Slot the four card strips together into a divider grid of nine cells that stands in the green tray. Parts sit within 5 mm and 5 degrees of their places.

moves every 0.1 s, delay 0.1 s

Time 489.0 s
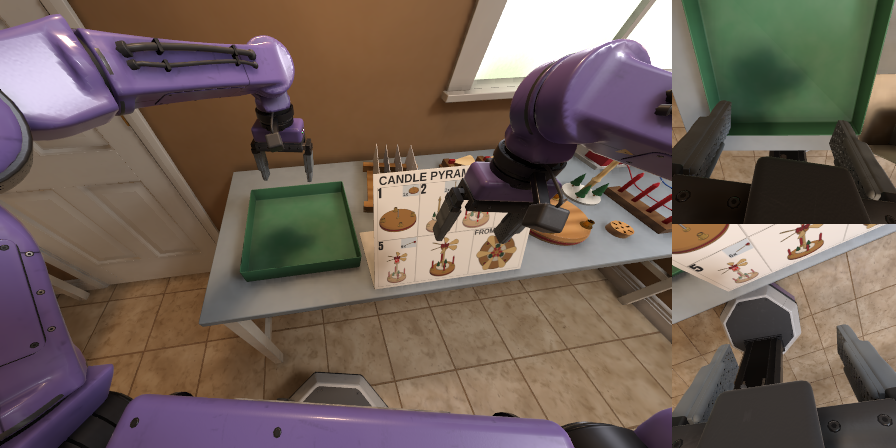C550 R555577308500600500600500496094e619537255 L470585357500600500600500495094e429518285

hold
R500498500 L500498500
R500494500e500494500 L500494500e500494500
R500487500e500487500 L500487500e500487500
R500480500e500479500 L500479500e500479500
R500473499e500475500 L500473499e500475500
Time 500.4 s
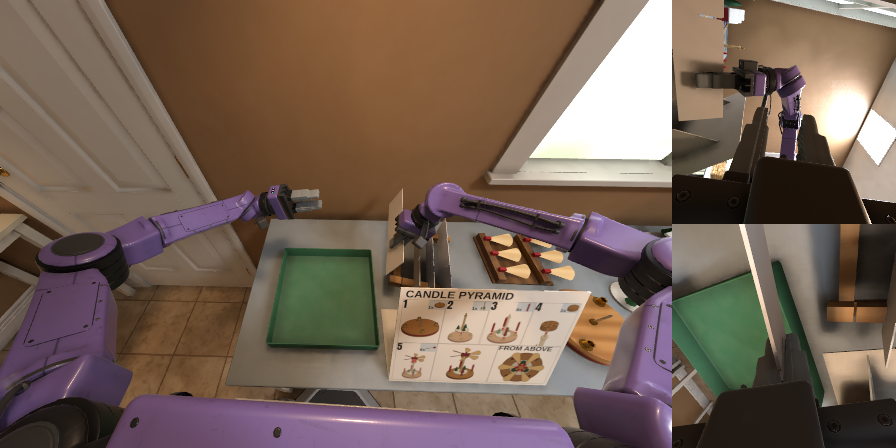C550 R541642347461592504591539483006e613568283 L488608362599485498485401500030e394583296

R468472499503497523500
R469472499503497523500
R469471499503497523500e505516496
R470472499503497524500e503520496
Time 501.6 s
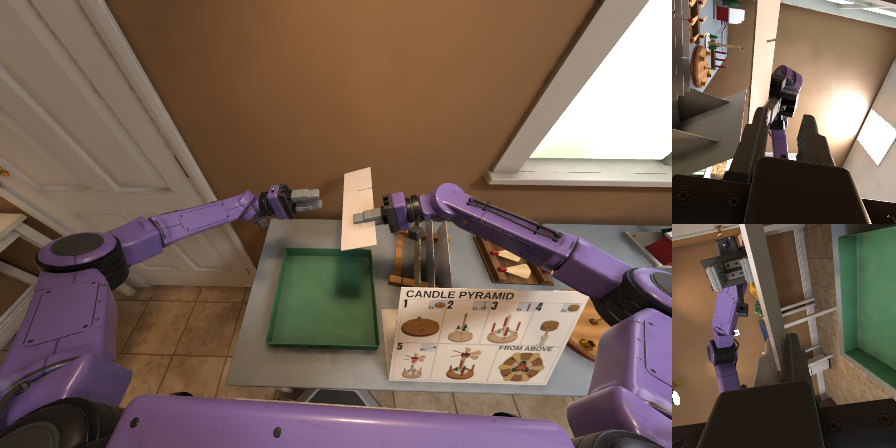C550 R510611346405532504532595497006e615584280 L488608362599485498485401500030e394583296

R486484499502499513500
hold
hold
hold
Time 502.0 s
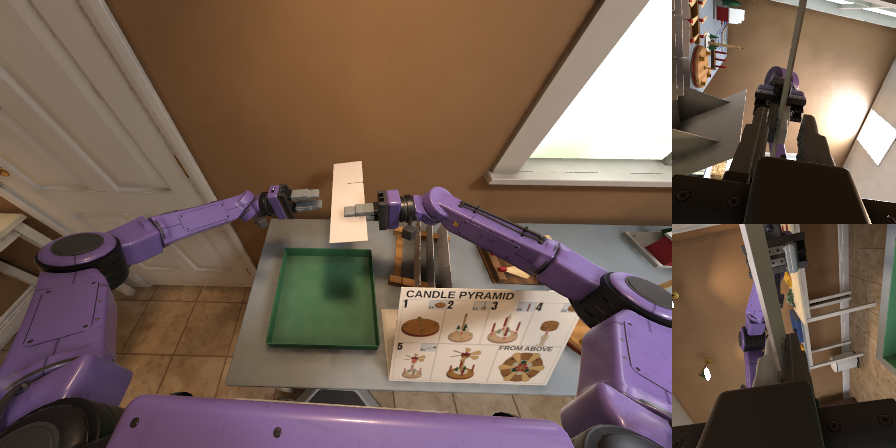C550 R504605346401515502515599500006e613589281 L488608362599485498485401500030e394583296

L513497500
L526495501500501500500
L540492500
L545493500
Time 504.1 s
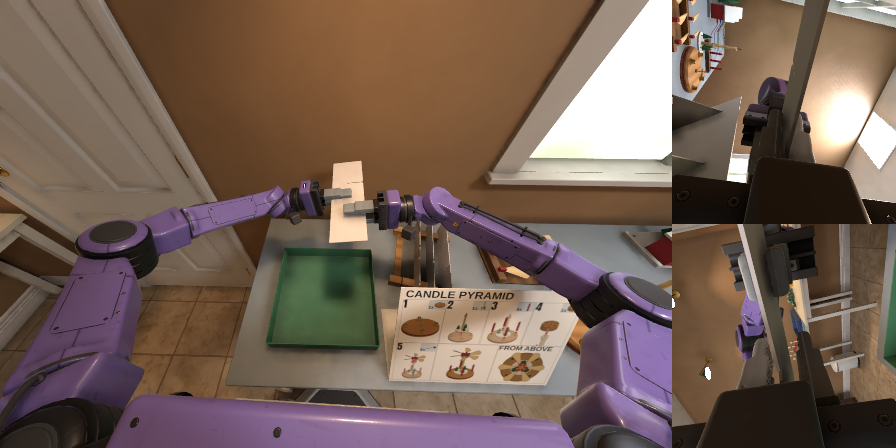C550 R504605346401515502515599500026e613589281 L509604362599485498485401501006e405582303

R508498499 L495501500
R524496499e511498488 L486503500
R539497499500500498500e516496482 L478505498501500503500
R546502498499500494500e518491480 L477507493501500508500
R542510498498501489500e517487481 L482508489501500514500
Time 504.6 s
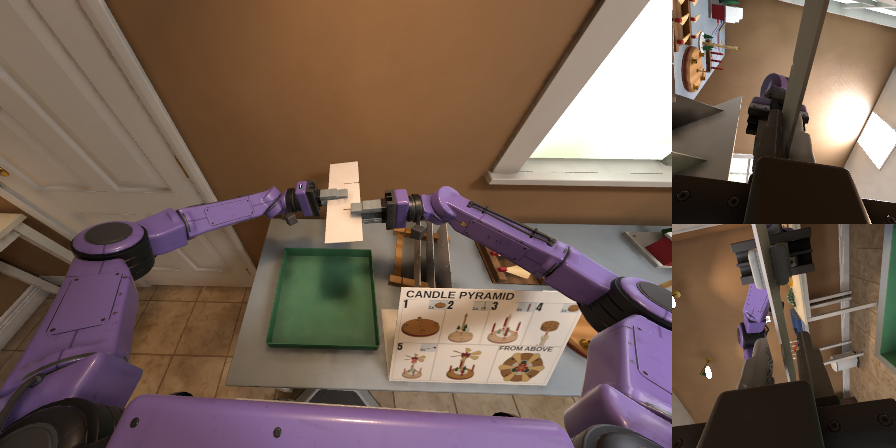C550 R513604345401516502516599500026e617588276 L504605362599487498487401500006e401581301

R535520498498502483500 L487509485500500519500
R528526498497502479500 L490510484500500521500
R526530498497502477500 L491511483500501523500
R526531499497503477500 L491511483501501523500
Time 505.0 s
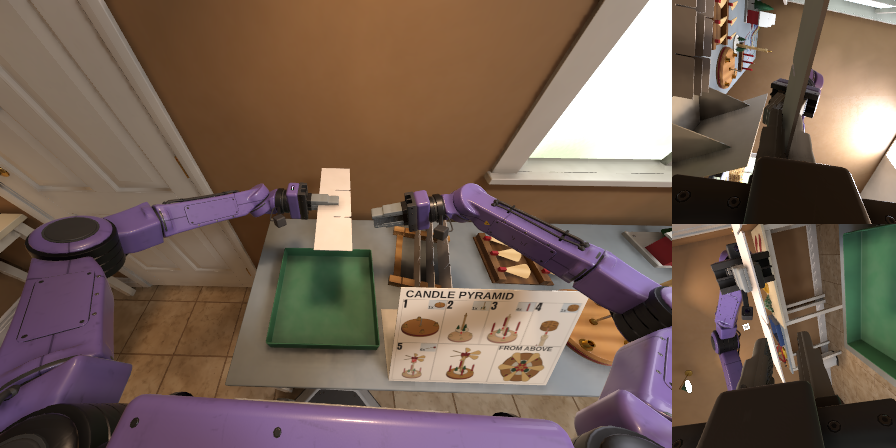C550 R524610345405532504532595497026e621584273 L500608358600505498505400500006e396574298

R527530499497503477500 L491511483501501523500
R527530499497503477500 L491511483501500523500
R527529498497503477500 L490511482500500523500
R527530498497503477500e501492500 L490510482500500523500e505461492
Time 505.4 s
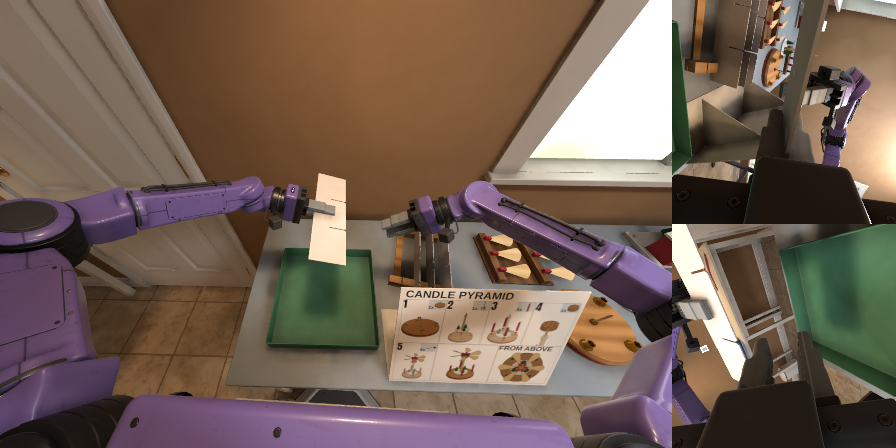C550 R534621344420559505559580491026e622577271 L496613351594535498535406499006e394558295

R527529498497503477500 L489510483501500524500e509460492
R528529498497503477500 L489510483501500524500e514458492
R528528498497502477500 L489510483501501524500
R529528497497502476500 L488510483500501523500
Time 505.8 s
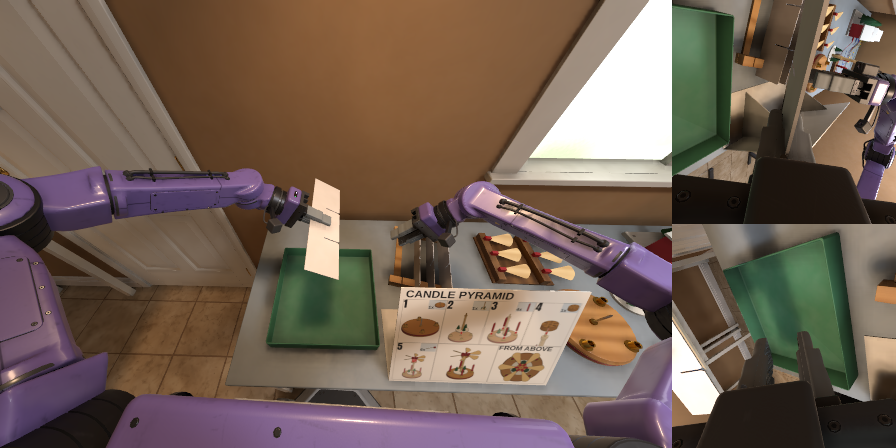C550 R544632344439579505578561486026e622575272 L493616345580560498560420499006e398544292

R529528498497503476500 L488509483500500523500
R529527498497503476500 L488509483500500523500
R528527498497503477500 L488509482500500523500
R529526497497503477500e493498510 L488509483500500523500
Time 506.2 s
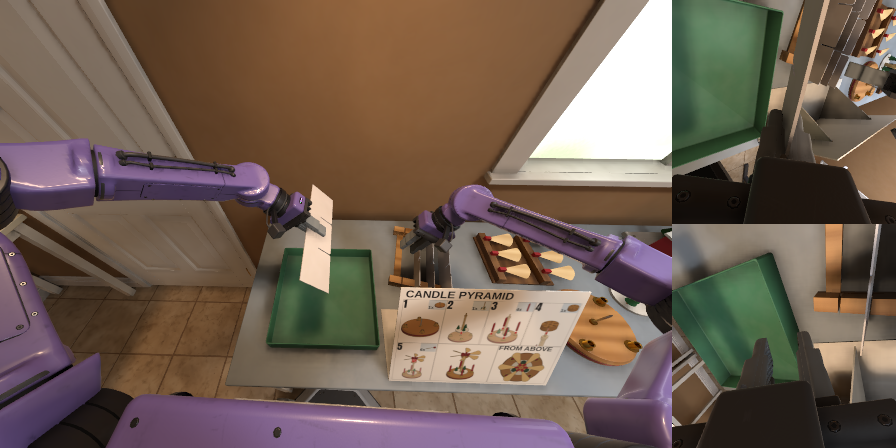C550 R553640343460592504590540482026e621572274 L489619340564577499577436499006e405532289

R529526497498503477500 L487508483501500523500
R528525497498503478500 L487508483501500524500
R525522498498502480500 L486507482501501524500
R519516498498502485500 L486507482500500524500
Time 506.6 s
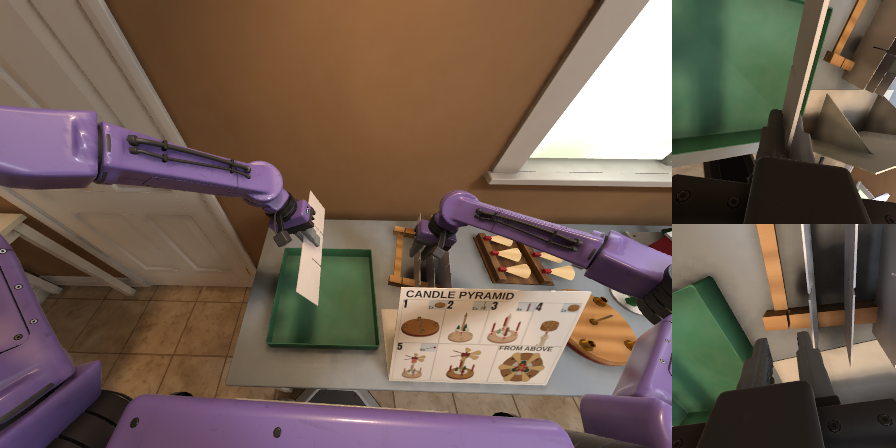C550 R563649342486599502597514478026e618571277 L484622334541591499591459498006e419520284

R511509499499501491500 L486507483500500523500
L487506484500500522500
L488505485500500520500
L491504488500500515500
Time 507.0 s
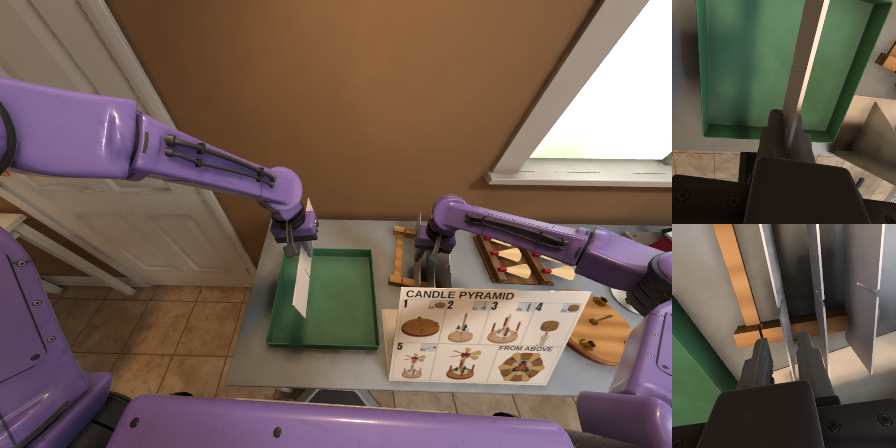C550 R568654342500600500597500477026e616571280 L479625327510599499599490498006e440512277

hold
L498501498500500503500
hold
hold
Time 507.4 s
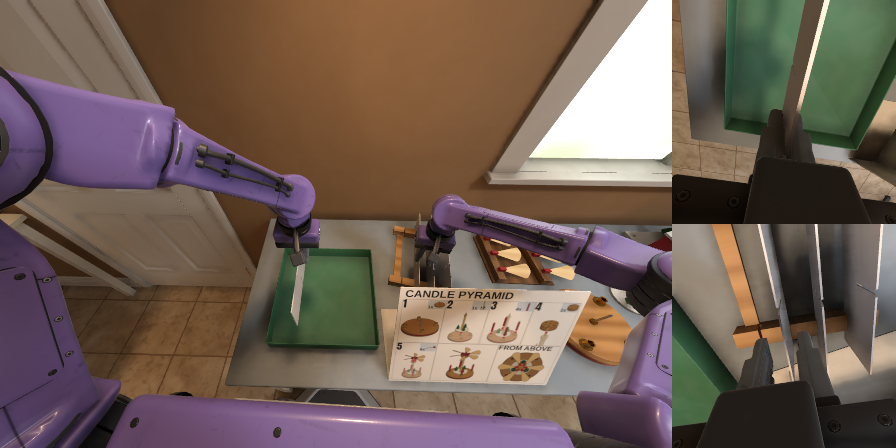C550 R567654342500600500597500477026e616571280 L477625325500600500600500498006e445511276

hold
hold
hold
R500500499 L501499499
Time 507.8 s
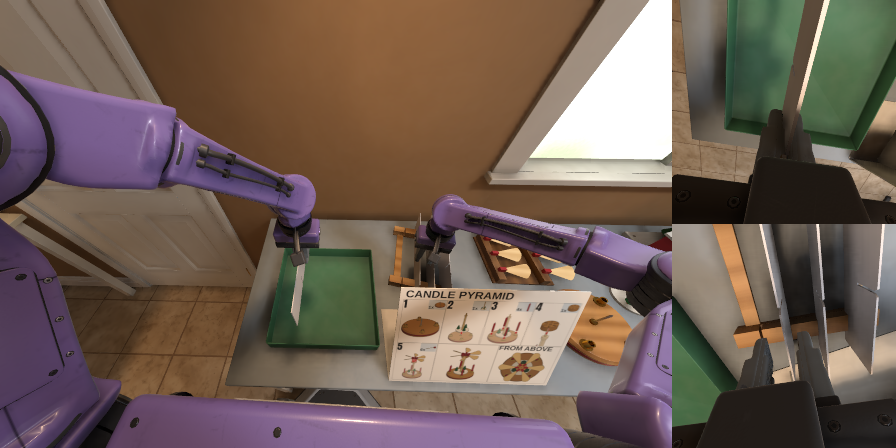C550 R567654342500600500597500477026e616571280 L477625325500600500600500498006e445511276

hold
hold
R500500500
L500500500
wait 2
Re496490504
Re493479506
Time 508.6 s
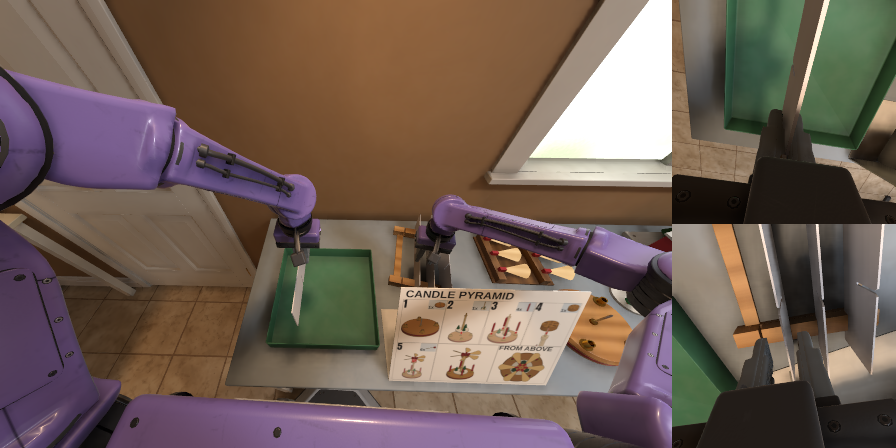C550 R568654342500600500597500477026e616570280 L478625325500600500600500498006e445511275

Re488468509
Re484464510
Re481463510
Re478464510
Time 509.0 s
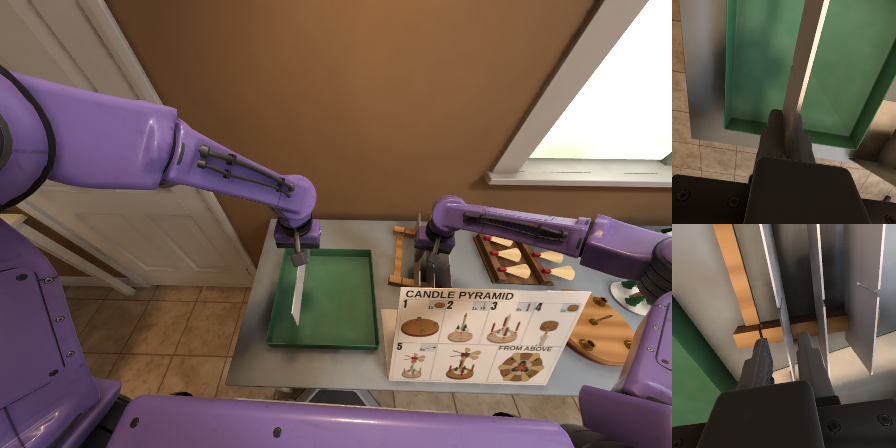C550 R567654342500600500597500477026e611559283 L478625325500600500600500498006e445511275

R500500499499500500500e475465510
Re472466510
Re471469510
R501499501
